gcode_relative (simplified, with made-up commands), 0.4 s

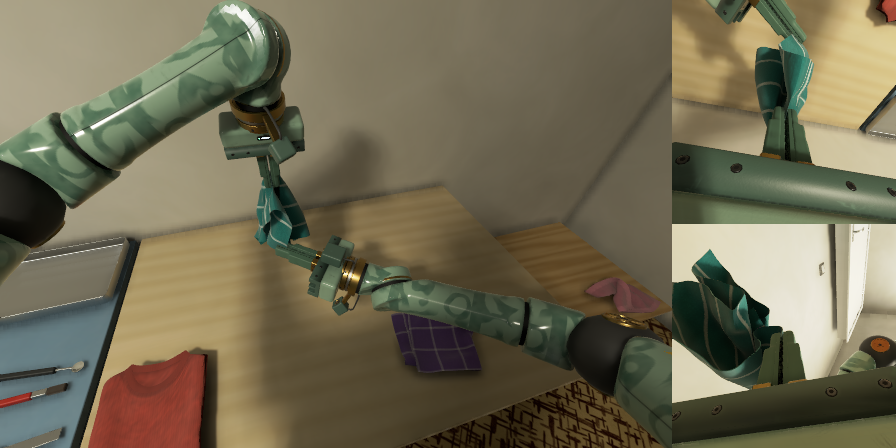R 510 98 1009, 33 93 14, -94 33 1, 2. L 558 111 1132, 24 7 -97, -25 97 1, 2. Base. Head 0 42. Camera 142 0 1404, 74 0 -67, 0 -100 0

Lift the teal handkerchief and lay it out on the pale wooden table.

T1 G91 G1 X0.0 Y0.0 Z0.0 A0.0 B0.0 C0.0 S0.0
T2 G91 G1 X0.0 Y0.0 Z0.0 A0.0 B0.0 C0.0 S5.0
